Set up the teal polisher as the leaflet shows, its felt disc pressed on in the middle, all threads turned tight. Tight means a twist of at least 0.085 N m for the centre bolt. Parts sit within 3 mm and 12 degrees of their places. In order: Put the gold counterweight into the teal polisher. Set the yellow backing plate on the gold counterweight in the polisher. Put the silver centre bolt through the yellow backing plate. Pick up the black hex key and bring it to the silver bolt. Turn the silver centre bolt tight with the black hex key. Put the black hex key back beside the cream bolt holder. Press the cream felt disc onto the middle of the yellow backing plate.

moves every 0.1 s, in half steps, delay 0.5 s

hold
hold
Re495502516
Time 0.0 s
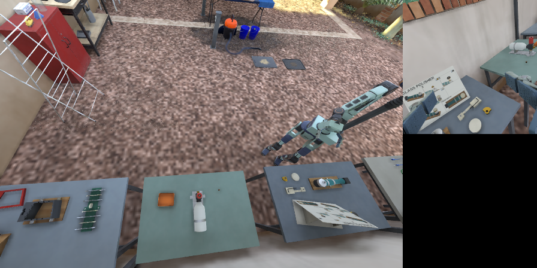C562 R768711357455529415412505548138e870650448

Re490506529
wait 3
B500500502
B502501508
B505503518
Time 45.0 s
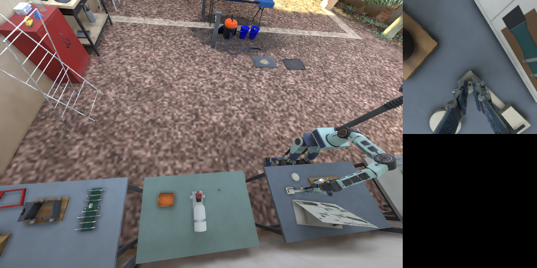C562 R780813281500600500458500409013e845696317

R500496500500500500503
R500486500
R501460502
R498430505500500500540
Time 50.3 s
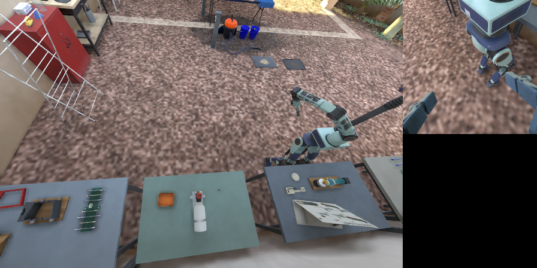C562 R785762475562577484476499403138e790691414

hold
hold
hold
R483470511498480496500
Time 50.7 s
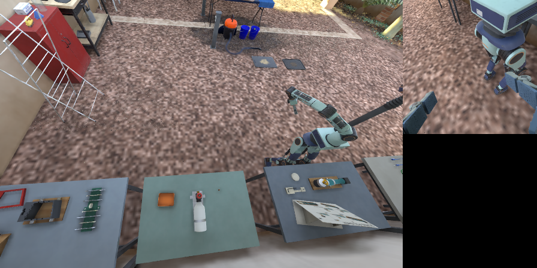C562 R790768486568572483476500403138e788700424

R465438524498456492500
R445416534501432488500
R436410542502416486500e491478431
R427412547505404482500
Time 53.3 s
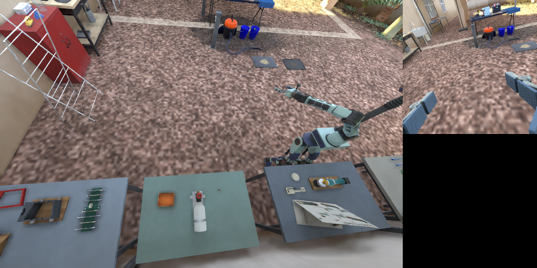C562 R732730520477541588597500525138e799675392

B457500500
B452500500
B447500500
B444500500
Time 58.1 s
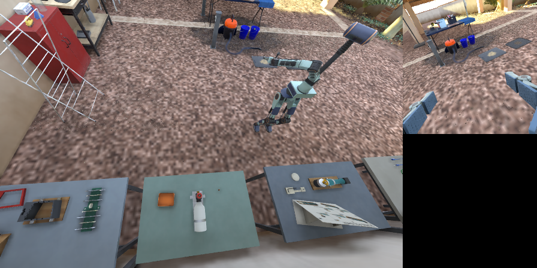C562 R740741652522543588597501476138e786678538

R582532404497554499500
R585536405497554499500e493516490
R591538409498554501500e497512490
R594536414498554501500e499506494
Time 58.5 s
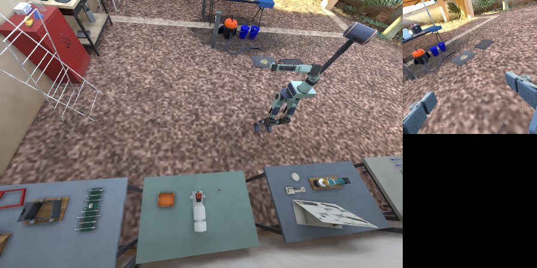C562 R755748630550544575583501444138e786682530

R592538415496556502500e499502498
R585540409497556504500e499502498
R571540399499556503500e500504496
R554538389499556503500e501506493
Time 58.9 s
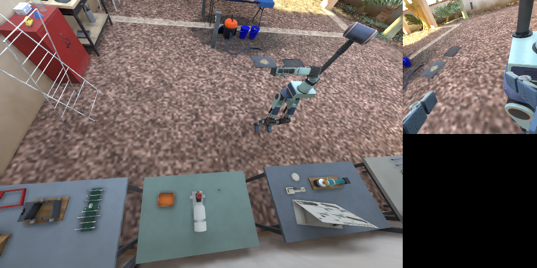C562 R773755609573545551557501418138e786685527

R534536383499554503500e500508491
R520534377499554503500e501508488
R507532374499554503500
R497530372499554503500e509486505
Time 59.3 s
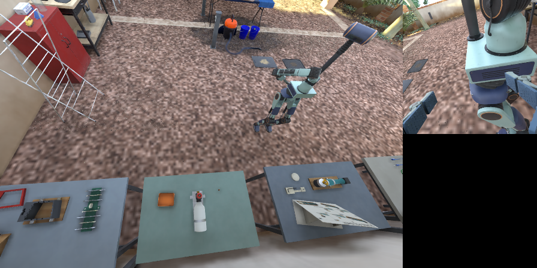C562 R792764591586547518520501402138e786686525

R490528371499554503500e512466525
R484526372499554503500e517462525
R479524372499552503500e520462522
R478524373501552502500e525470506
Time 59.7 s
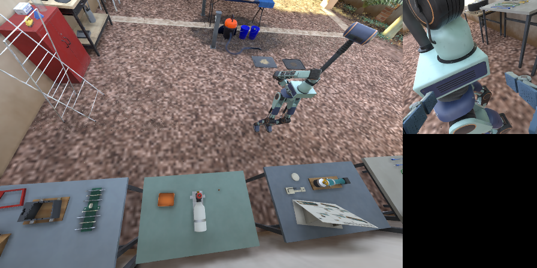C562 R799771565586549485482501402138e787688522

R477524376502550504500e531480487
R476524374502550504500e537486475
R474522375502548504500e540486473
R473522377502546504500e544488472
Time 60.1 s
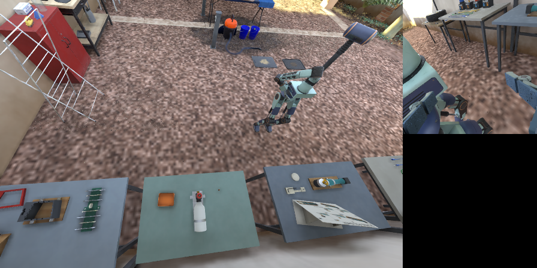C562 R798778538574549454446501416138e790683524

R471522378501544502500e546490471
R470522376501544502500e549492469
R470522379502542504500
R470522381502540504500
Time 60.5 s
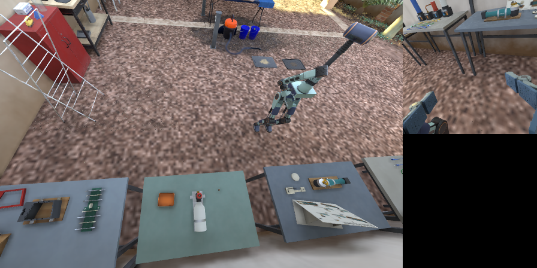C562 R793783510552551431420501440138e796679522

R471522383501536502500
R473520395501530502500
R477516413501526502500
R484512436501518502500
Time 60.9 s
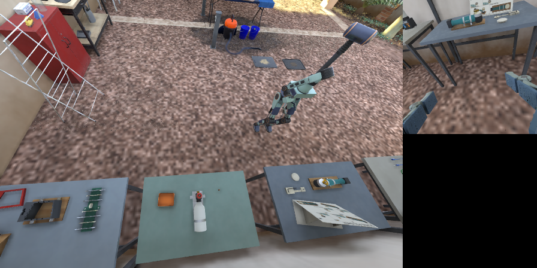C562 R787787484528552419406501467138e806677515

R490508467501510502500
hold
R499500498
hold
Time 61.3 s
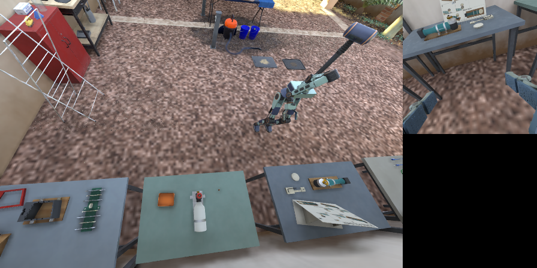C562 R782792460509553416400501490138e815677509

hold
hold
R473488518500508500500e498494505
R445476538500516500500e493486517
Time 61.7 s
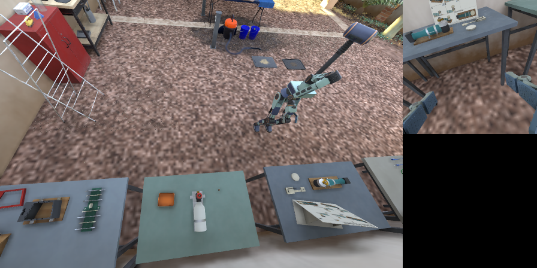C562 R780793454503553415400500497138e818678507

R424470553500524500500
R410468562500530500500
R405466565500536500500
R403464565500538500500
R402464568500542500500
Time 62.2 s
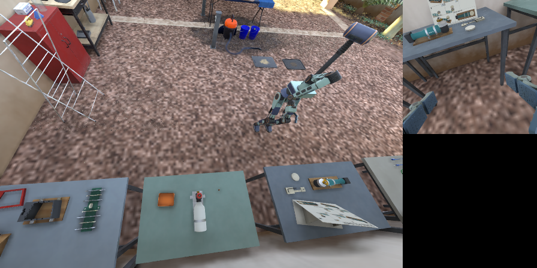C562 R778792455501553415400500499138e818677507

R402466568501544502500
R404466567501544502500
R404466567500544500500e511484517
R406466566500546500500
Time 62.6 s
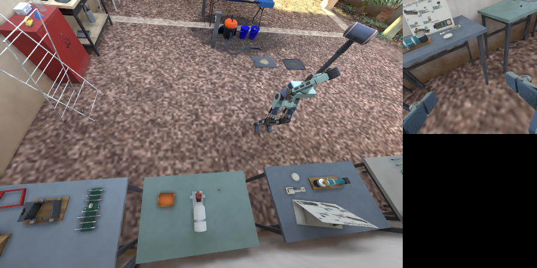C562 R760785468483553417402500520138e815673514

R405466565501546502500
R403464565501546502500
R404466567501544502500
R405466569501544502500
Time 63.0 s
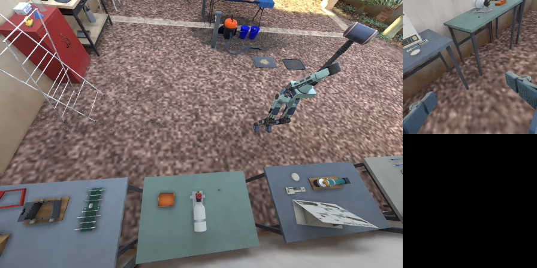C562 R738778482458553427413500550138e815667521

R404464567503544501500
R404464567502540499500
R406466566500538500500
R411470564501534502500
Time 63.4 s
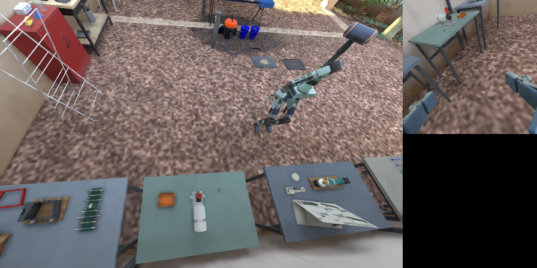C562 R717770497436553444435501576138e817665524

R420472555501528502500
R433478546501522502500
R451486535501514502500
R477494516501506502500
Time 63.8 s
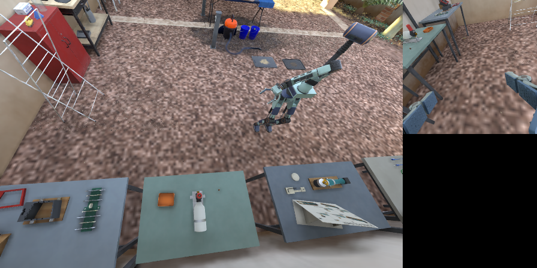C562 R697762511422554467461500592138e815665525

R493498504
hold
hold
hold
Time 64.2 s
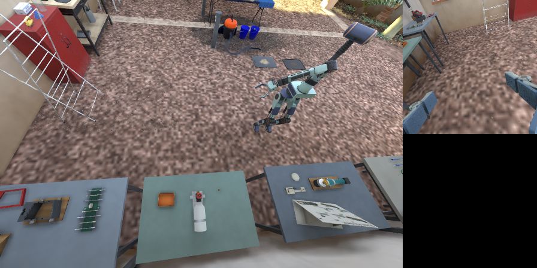C562 R679756524417553485482500598138e808668526

hold
hold
R500506496504498498500
R501518488507494496500
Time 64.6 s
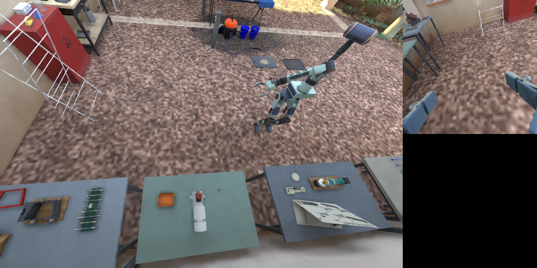C562 R676756526416553487485500599138e806669526

R501532479511488495500
R502544472517484494500e483520484
R503558465521480492500e480526478
R508574458526474489500e476532478
R511586459530470488500e472538478
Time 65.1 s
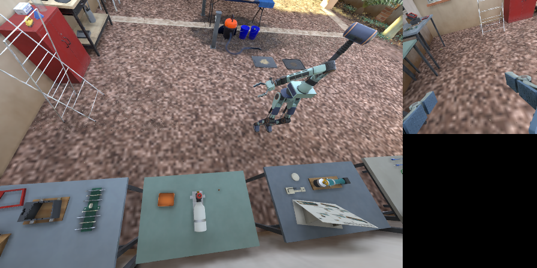C562 R676756526416553487484499599138e806669526

R516600459531468487500e467542478
R521614456532464484500e463550480
R529624459536460482500
R537634466538456481500
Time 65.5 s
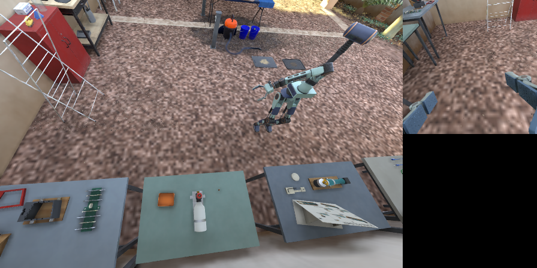C562 R676766520421559484472488595138e803673523

R545642469537454480500
R552652474536452478500e457574485
R558652483534450479500e458576492
R564652491534448479500e458580496
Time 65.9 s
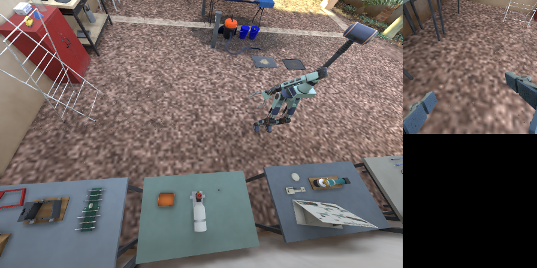C562 R680787510431570482449471581138e796682518

R569648495531448478500e463582498
R573644500528448480500e465584502
R576640505523448480500e470584506
R575632508522450480500e474582511
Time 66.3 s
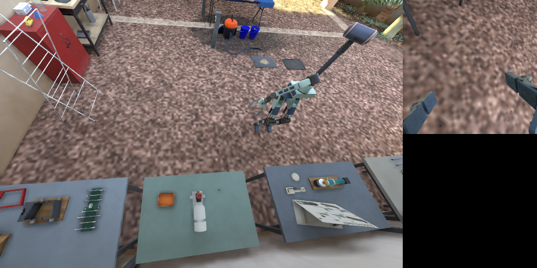C562 R689818503449584483421461548138e787697514

R576624509518452482500e476582514
R575618512514454484500e481580516
R573610513513456485500e484576521
R571600512511458486500e486572522
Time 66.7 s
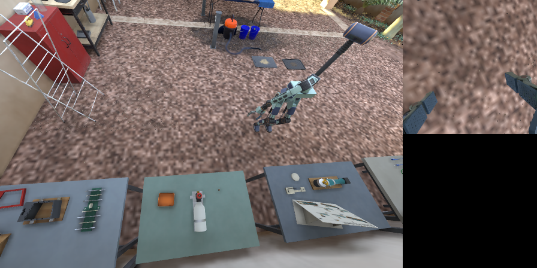C562 R704852502468594489405469503138e779716513

R563586509508462489500e490568520
R558578509505466491500e494564519
R553570508503470492500e496558520
R546560508503474492500e498550519
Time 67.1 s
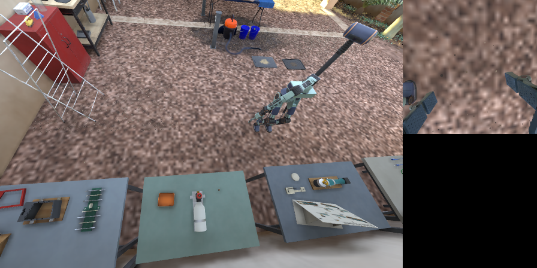C562 R720879504484599495408483465138e774734515

R538548506501478493500e498542519
R531538505500482496500e499532516
R527532505501486497500e501528511
R521524503499490498500
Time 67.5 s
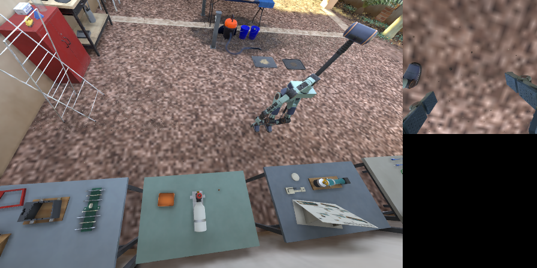C562 R734899507494600499421495438138e772750519

R511512499499494498500
R504506500
R500502500
hold
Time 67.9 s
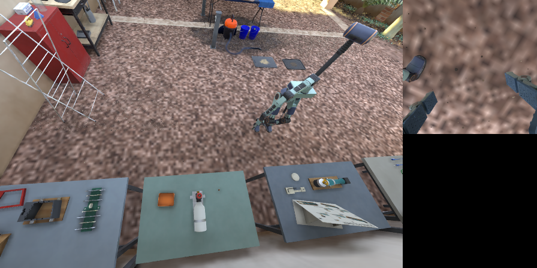C562 R743911508499600500433499426138e772759522

hold
hold
B501500498
B502500493
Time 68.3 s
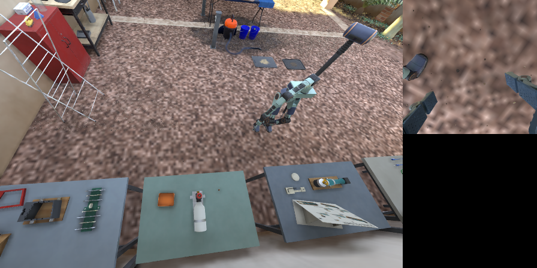C562 R746914508500600500437500422138e772762523

B504500486
B505500479
B507500473
B508500468
B510500461
B512499456
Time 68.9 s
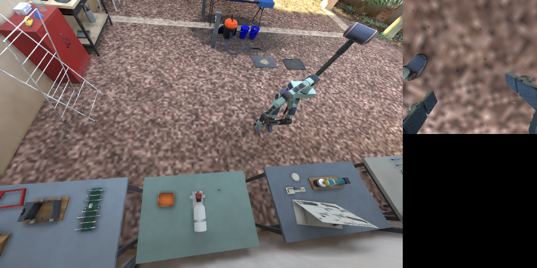C562 R745914509500600500436500423138e772762524

B513499449
R500500500 B514499444
B516499439
B517499435
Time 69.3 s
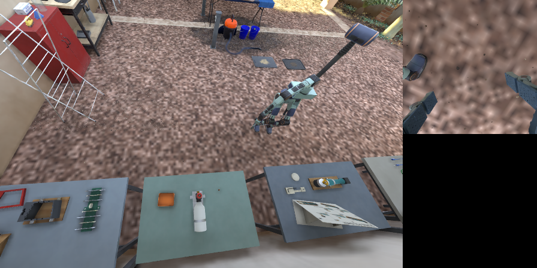C562 R740914514500600500430500428138e768762527

B518499431
B518499427
B519499425
B520499421
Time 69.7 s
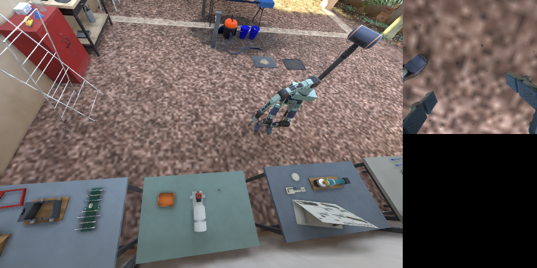C562 R732914525500600500421500439138e762762533

B521498419
B522498417
B522498416
B521499416
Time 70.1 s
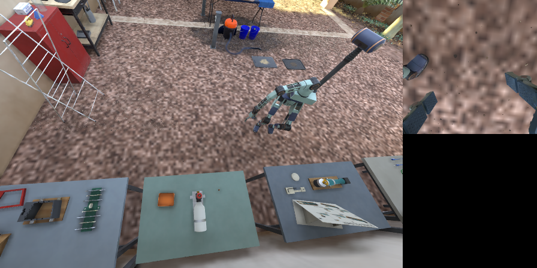C562 R724914542500600500410500457138e755762544

B522499415
B522498417
B522498415
B521498417
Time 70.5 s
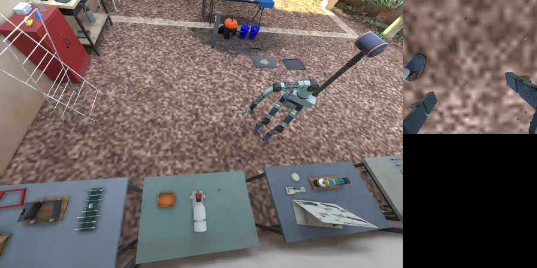C562 R719914563500600500402500480138e749762558

B520499419
B520499422
B520499423
B519498427
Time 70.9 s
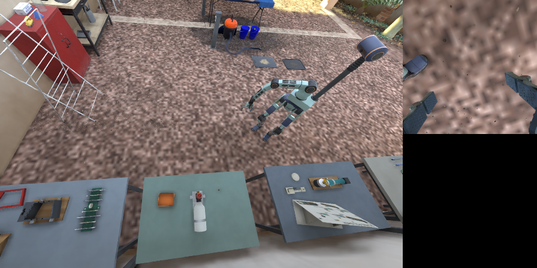C562 R720914586500600500400500505138e748762573

B518498430
B516499436
B515500439
B514500444
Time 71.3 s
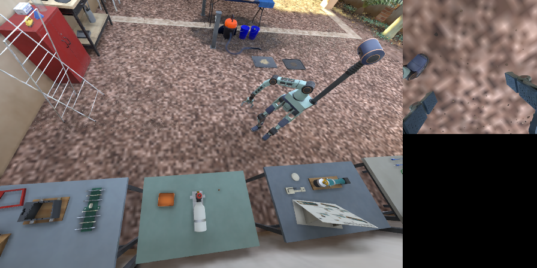C562 R726914607500600500405500530138e750762588

B514499449
B512499454
B510500461
B508500466
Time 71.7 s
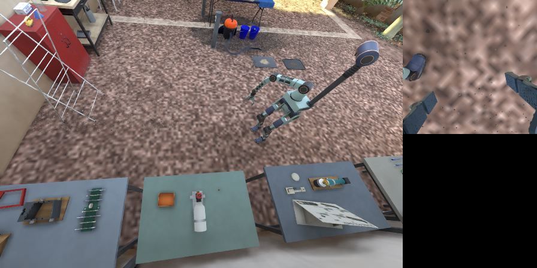C562 R735914624500600500413500549138e754762600

B507500473
B506500480
B504500486
B502500492
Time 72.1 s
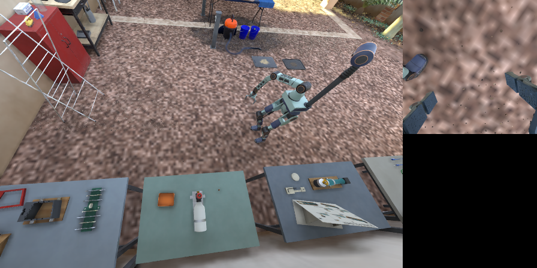C562 R744914635500600500422500562138e759762609

hold
B503500500
B508500501
B513500500
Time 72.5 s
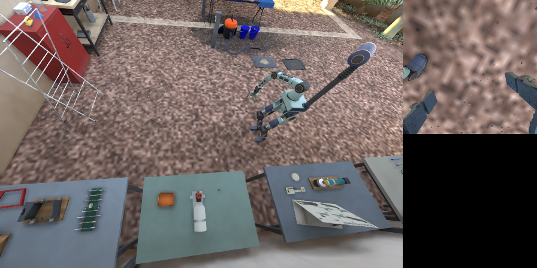C562 R750914640500600500428500569138e763762613

B517500500
B522500500
B526500500
B529500500
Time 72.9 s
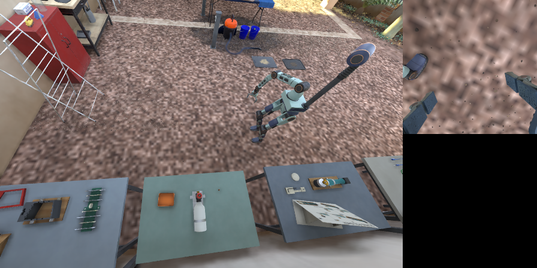C562 R750914641500600500428500570138e763762613

B534500500
B538500500
B542500500
B545500500
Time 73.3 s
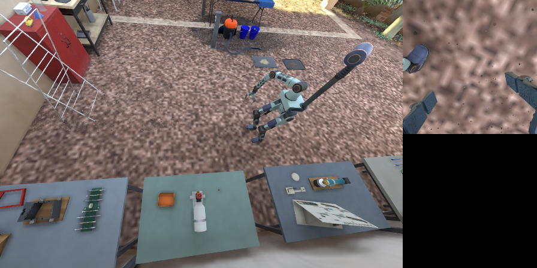C562 R743914641500600500428500570138e756762613

B548500500
B552500499
B555500499
B558500500
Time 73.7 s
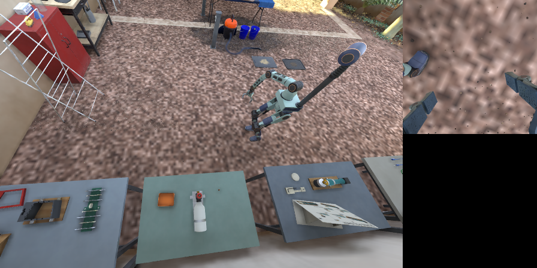C562 R729914641500600500428500570138e741762613

B561500500
B564500500
B566500500
B568500500
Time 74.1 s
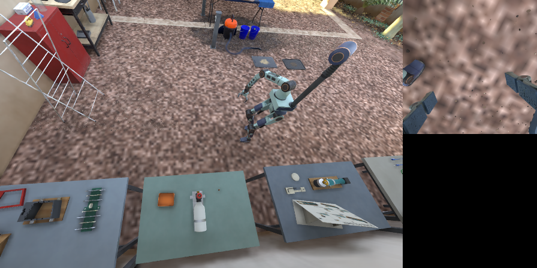C562 R708914641500600500428500570138e720762613

B570500500
B572500500
B573500500
B574500500
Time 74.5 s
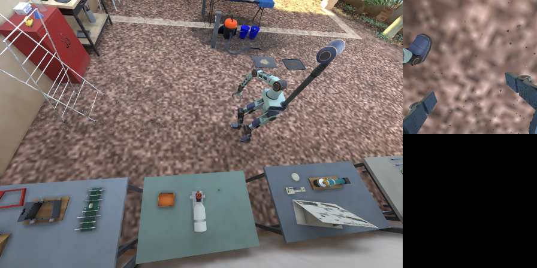C562 R682914640500600500429500570138e694762612

B576500500
B576500499
B576500499
B576500500
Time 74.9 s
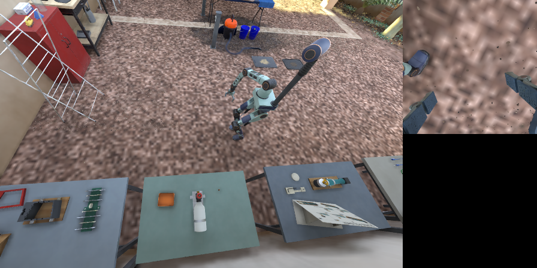C562 R652914640500600500429500570138e664762612

B575500500
B575500500
B574500500
B574500500
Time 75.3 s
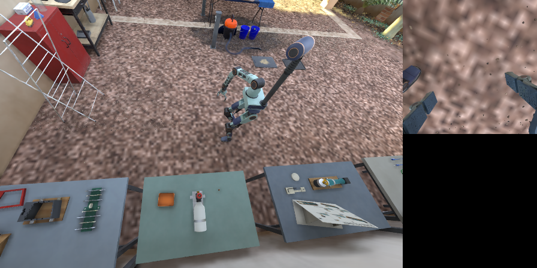C562 R619914639500600500429500570138e632762611

B571500500
B569500500
B569500500
B567500500
